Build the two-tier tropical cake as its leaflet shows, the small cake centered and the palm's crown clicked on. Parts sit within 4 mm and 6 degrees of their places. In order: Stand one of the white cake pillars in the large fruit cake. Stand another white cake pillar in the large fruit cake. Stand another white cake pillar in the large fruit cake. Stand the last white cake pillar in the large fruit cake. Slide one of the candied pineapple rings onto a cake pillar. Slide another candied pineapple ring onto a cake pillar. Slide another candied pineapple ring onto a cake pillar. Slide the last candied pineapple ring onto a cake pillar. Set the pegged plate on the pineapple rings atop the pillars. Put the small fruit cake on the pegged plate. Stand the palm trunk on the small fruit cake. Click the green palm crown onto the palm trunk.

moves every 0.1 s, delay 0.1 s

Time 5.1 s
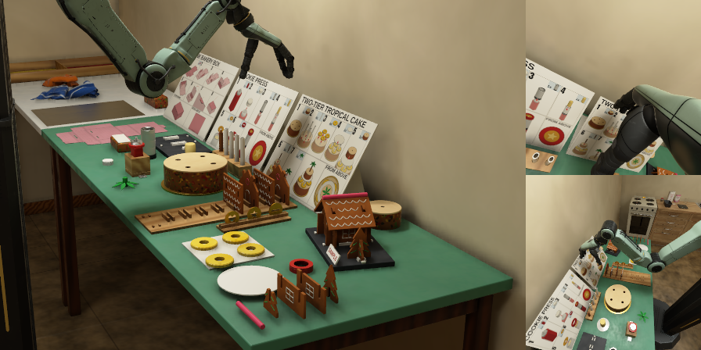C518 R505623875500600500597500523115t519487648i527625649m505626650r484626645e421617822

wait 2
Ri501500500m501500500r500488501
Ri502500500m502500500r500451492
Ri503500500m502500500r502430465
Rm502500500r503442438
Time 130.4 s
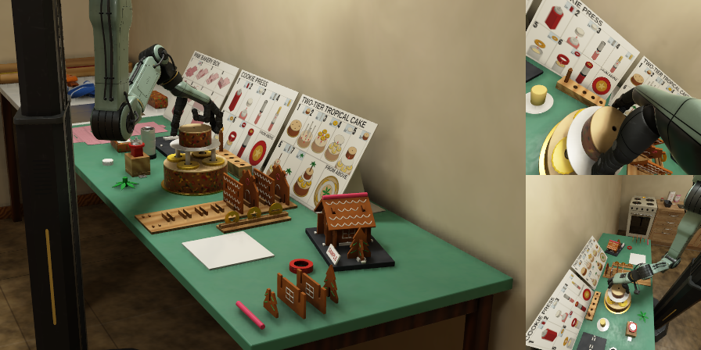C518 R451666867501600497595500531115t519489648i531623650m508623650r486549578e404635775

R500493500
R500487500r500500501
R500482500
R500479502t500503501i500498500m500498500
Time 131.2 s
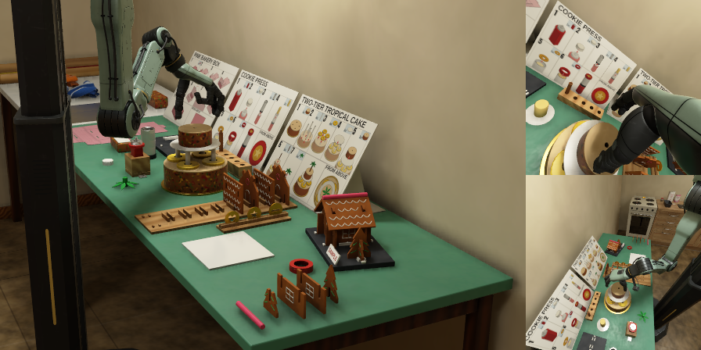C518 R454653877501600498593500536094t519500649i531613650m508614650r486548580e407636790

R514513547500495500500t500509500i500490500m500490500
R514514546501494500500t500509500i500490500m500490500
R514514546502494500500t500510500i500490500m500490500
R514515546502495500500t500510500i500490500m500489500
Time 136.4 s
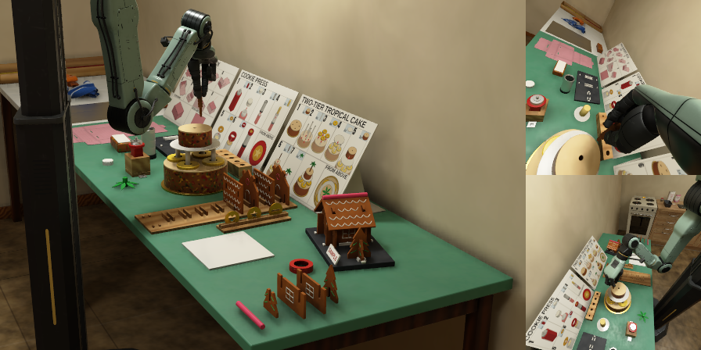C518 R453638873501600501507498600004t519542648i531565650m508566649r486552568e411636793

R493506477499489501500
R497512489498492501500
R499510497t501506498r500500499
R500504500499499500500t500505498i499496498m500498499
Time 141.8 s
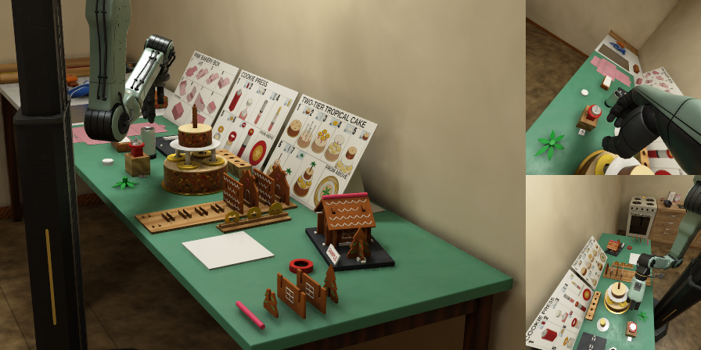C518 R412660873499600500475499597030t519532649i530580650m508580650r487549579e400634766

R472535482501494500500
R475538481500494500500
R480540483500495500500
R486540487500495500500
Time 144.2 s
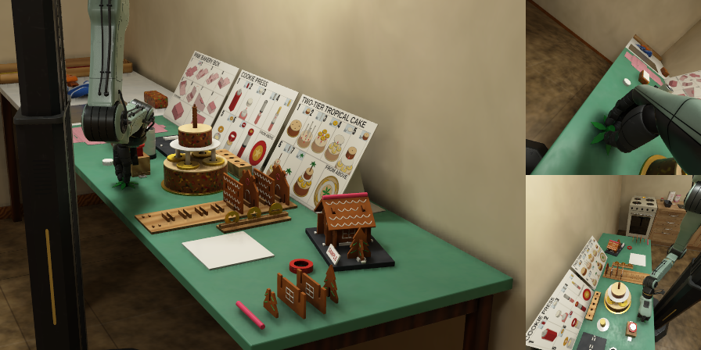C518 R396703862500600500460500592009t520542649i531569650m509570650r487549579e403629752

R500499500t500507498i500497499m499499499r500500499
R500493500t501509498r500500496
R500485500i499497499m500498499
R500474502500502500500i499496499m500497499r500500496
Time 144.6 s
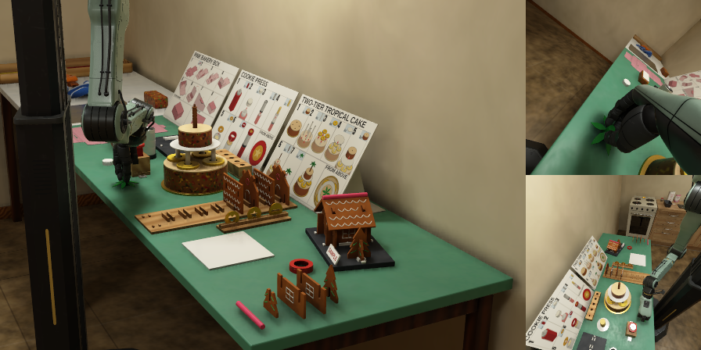C518 R396700862500600500460500592007t520543648i531569650m508570650r487549577e403629751

R501464504500504500500i499495498m500496498r500500497
R504457508500505500500r500500497
R506454513500506500500t501508497i499495498r500501497
R509455518499506500500t501509497r500501497
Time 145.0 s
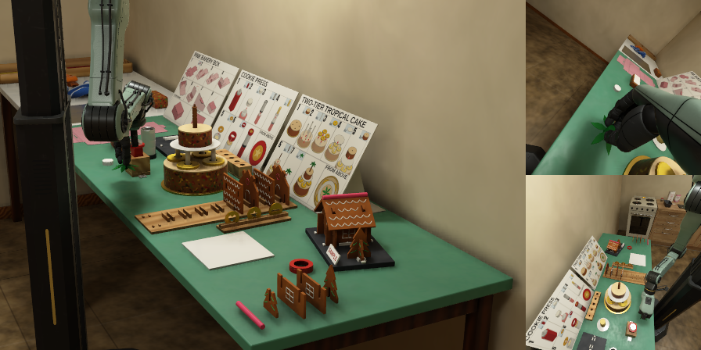C518 R397683864500600501466499594006t520543649i531569650m508569649r487549573e403630753

R511457522499505500500i499495498m500496498r500501497
R514459526500505500500r500501497
R517462527500506500500m500496499
R520463528499506500500
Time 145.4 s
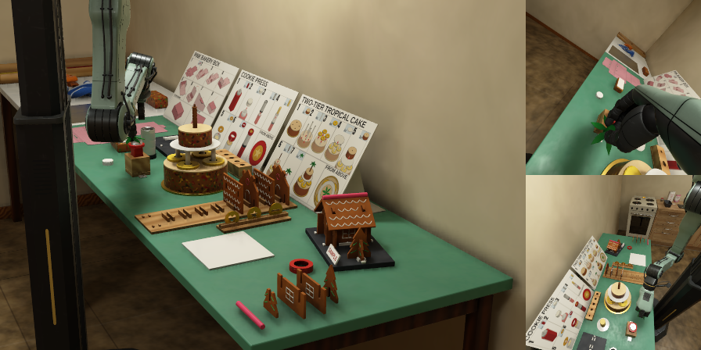C518 R403665874500600501475499597006t520544648i531569649m508569649r487550569e404634767

R523464528499506500500r500501499
R526467525500506499500
R530468522500506499500
R536470514500506500500
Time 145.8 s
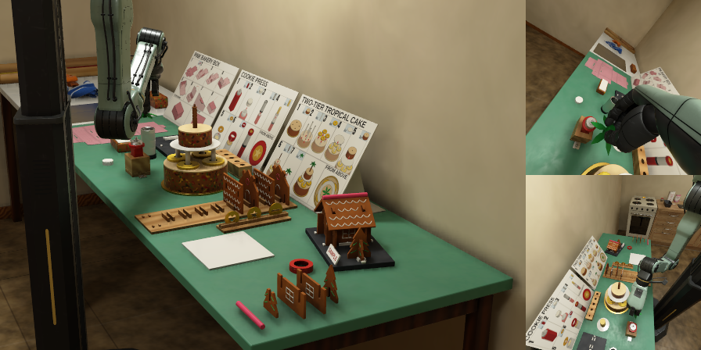C518 R414649886500600501484499599006t520544648i531569649m508569650r487551567e407636787

R540473505500505500500
R541476494500505499500
R541480483500506499500
R539484474499506499500
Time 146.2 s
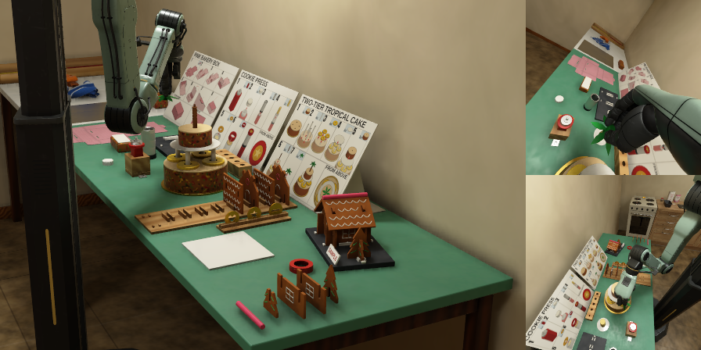C518 R432637886500600501492499600006t520544648i531569649m508569650r487551567e411636797

R535488469499506499500
R531493467499506500500
R526497468499505500500
R518503475499504499500
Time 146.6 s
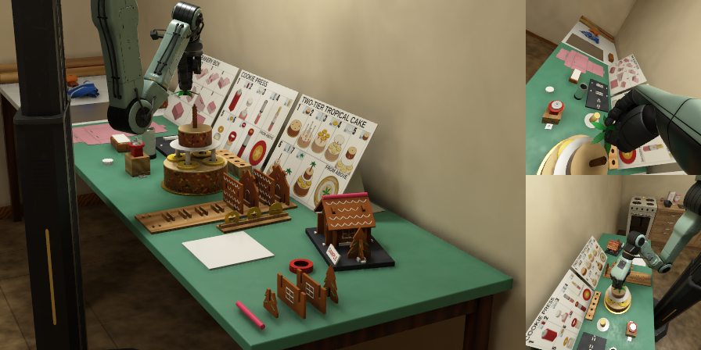C518 R447633872499600501502499600006t520544648i531569649m508569650r487551567e412636794

R510508485
R504507493
R501503498
hold
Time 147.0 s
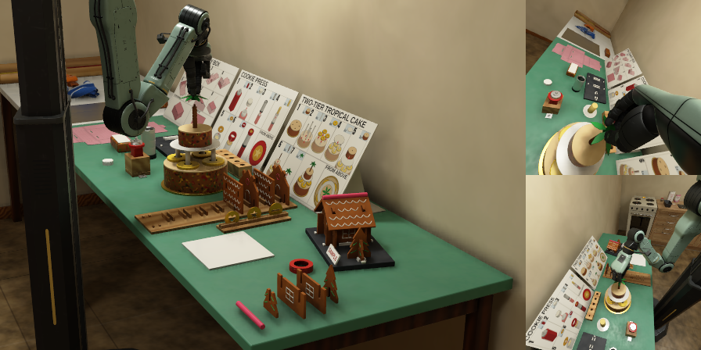C518 R451635866500600501504499600006t520544648i531569649m508569650r487551567e410636792

hold
R501504500500504499500
R501507500501506499500
R500506500501504499500
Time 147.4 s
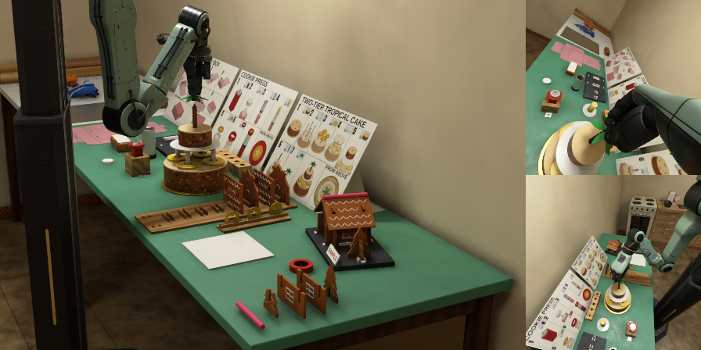C518 R451636866501600500508500600006t520544648i531569649m508569650r487551567e408636790

R500504500
R500504500
R500504500
R500504500
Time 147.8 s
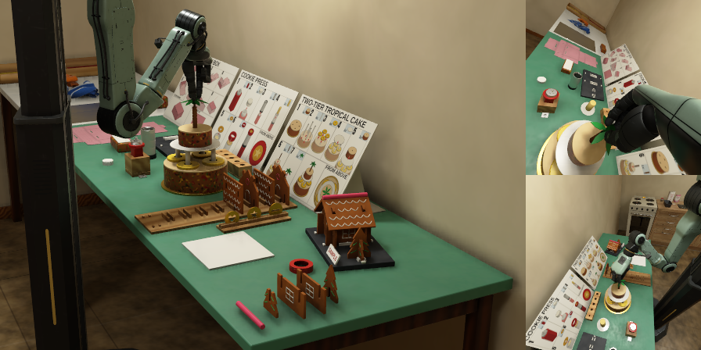C518 R451638866502600501510499599006t520544648i531569649m508569650r487551567e406636788

R500503500
hold
hold
R500502500
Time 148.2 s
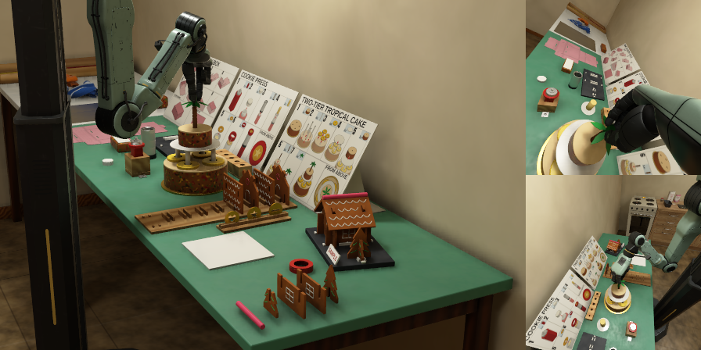C518 R451639866502600501510499599006t520544648i531569649m508569650r487551567e406636788

R500504500
R500504500
R500505500
R500506500
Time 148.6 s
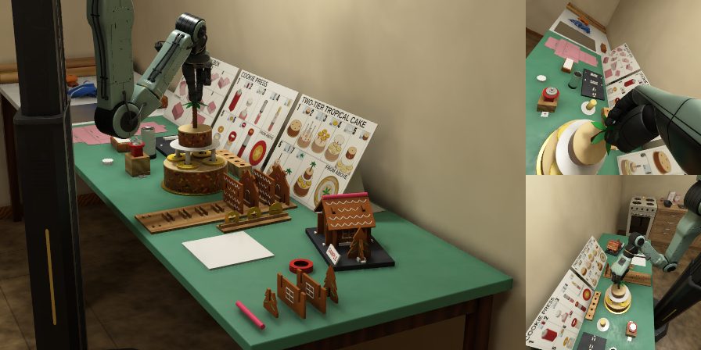C518 R451640866502600501510499599006t520544648i531569649m508569650r487551567e405636787

R500506500
R500506500
R500507499
hold
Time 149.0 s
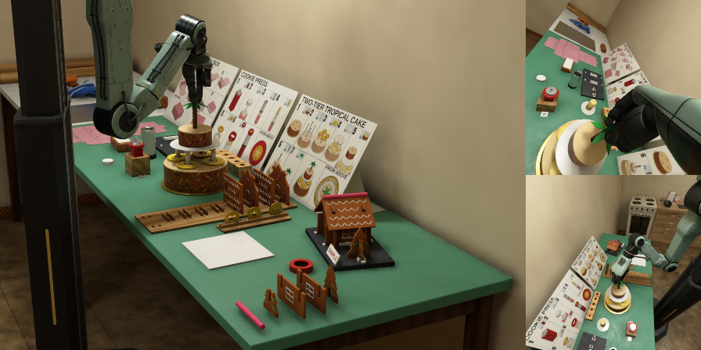C518 R451641867502600502510498599006t520544648i531568649m508568649r487551567e405636786

hold
hold
R500504500
R500500500
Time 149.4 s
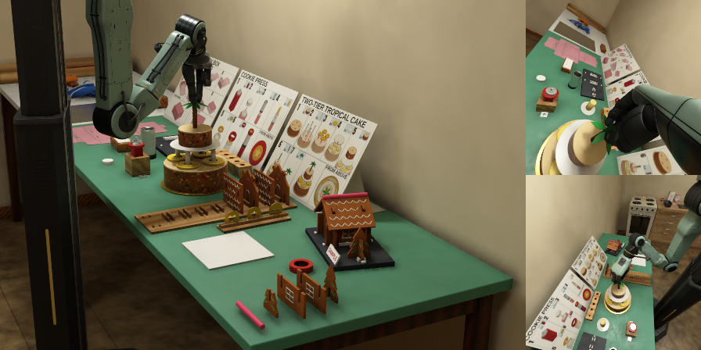C518 R451640866502600502510498599006t520543648i531568649m508568649r487551567e405636786

R500498500
R500496500
R500495500
R500496500
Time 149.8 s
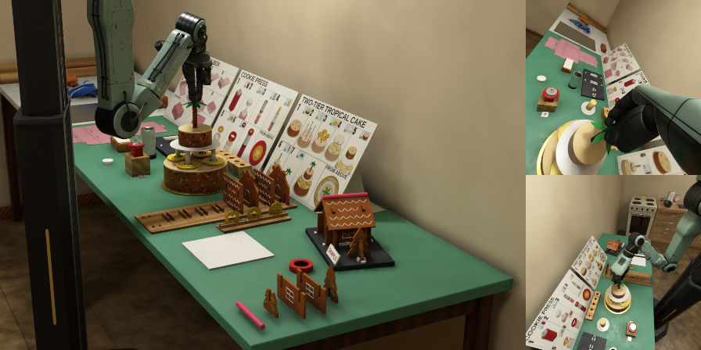C518 R451639866502600501510499599006t520543648i531568649m508569650r487551567e406636788

hold
R500499500
hold
hold
R500503500500500501500
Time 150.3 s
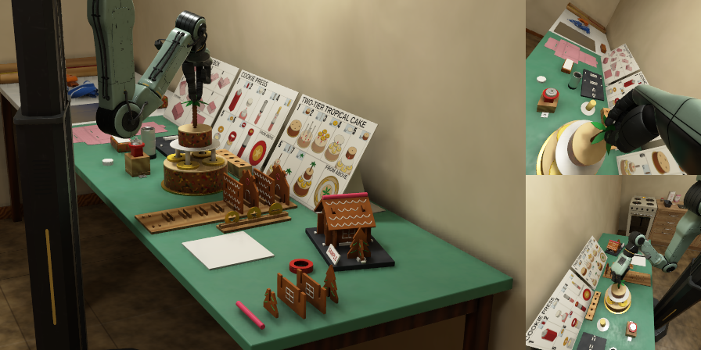C518 R451639866502600501510499599006t520543648i531568649m508569650r487551567e406636788

R501505500
R501503499500499501500
hold
R500500500
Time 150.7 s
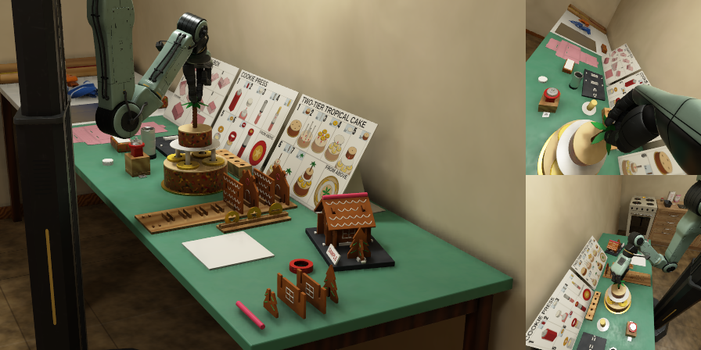C518 R451640866500600501509499600006t520543648i531568649m508568650r487551567e406636788

hold
Rt501507498i499496499
R500501500t500502500i500499500m500499500
Rt500499500i500501500m500501500
hold
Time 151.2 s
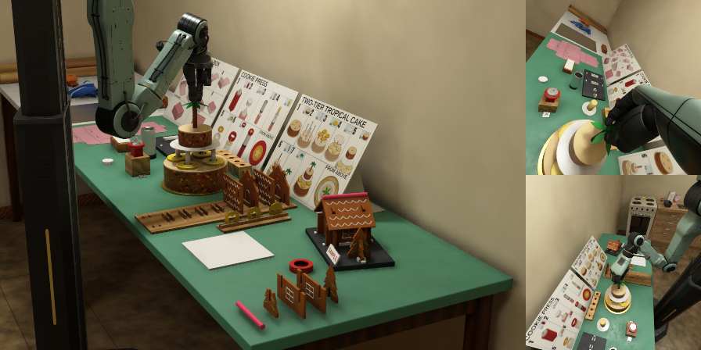C518 R451640866500600501509499600008t520542649i531570650m508569650r487551567e406636788

Rt500499500i500501500m500501500
Rt500499500i500501500m500501500
Rt500497500i500503500m500504500
Rt500493500i500508500m500509500r500499503
Rt500493500i500508500m500509500r500497507
Rt500494500r500497508
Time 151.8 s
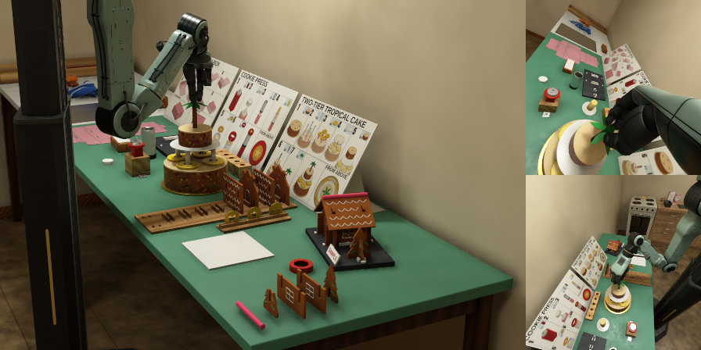C518 R451640866500600501509499600023t519536648i531577650m508578650r487550571e406636788

Rt500497500i499502500m500502500r500499507
R500494500r500500505
R500486500
R498481505r500500502
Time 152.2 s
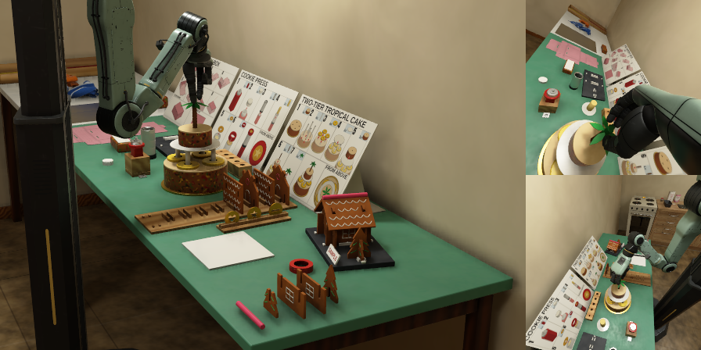C518 R451637866500600501509499600027t519533648i530579650m508580650r487548579e407636789

R495480511
R492484521
R487489533
R484492540
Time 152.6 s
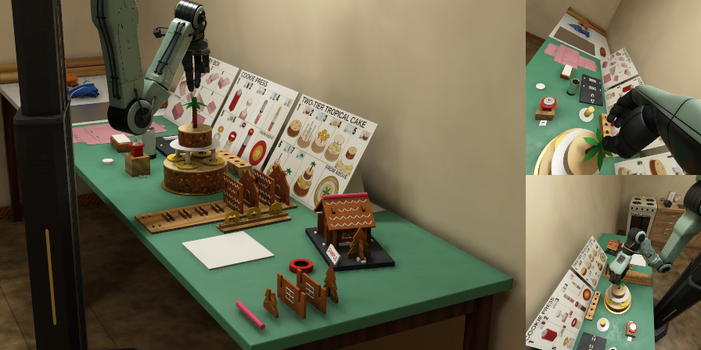C518 R448630876500600501509499600028t519533648i530579650m508580650r487548579e414636798

R483493542
R484494539
R487494534
R490495525
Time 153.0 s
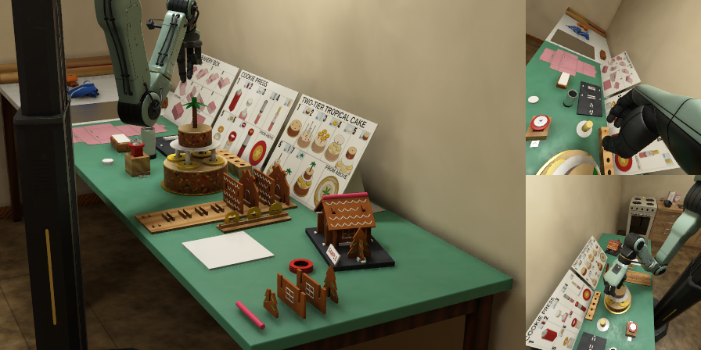C518 R441627893500600500509500600028t519533648i530579650m508580650r487548579e418633810

R493497517
R497499509
R499499503
hold
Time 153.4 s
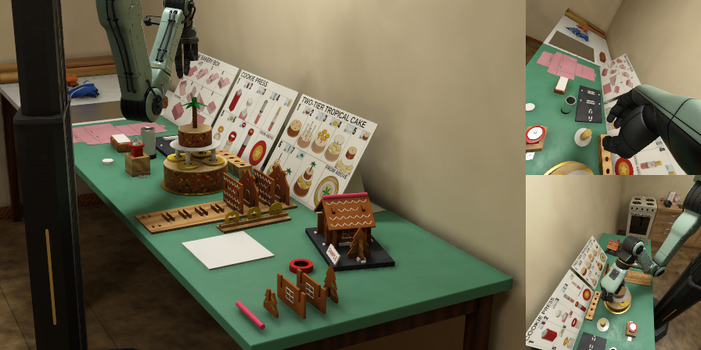C518 R439626898500600501509499600028t519533648i530579650m508580650r487548579e418633814

hold
hold
hold
hold
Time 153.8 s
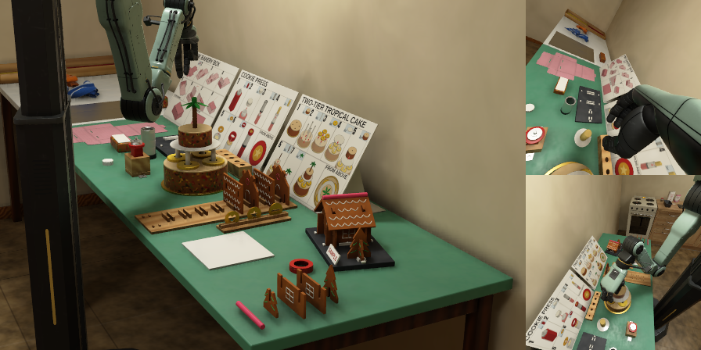C518 R439626898500600501509499600028t519533648i530579650m508580650r487548579e418633814

hold
hold
hold
hold
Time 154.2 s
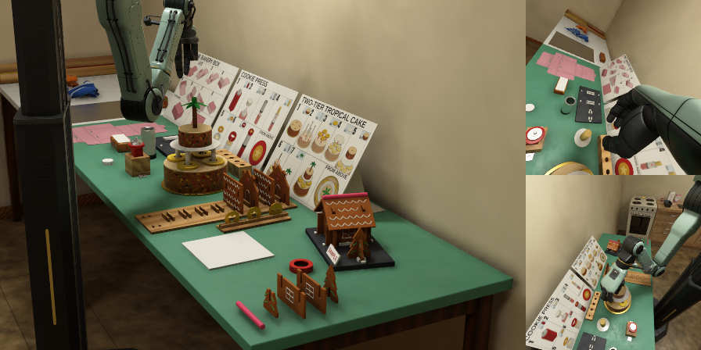C518 R439626898500600501509499600028t519533648i530579650m508580650r487548579e418633814

hold
hold
hold
hold
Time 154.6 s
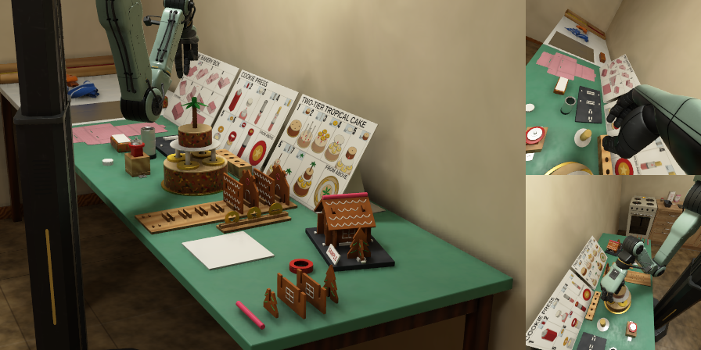C518 R439626898500600501509499600028t519533648i530579650m508580650r487548579e418633814

done
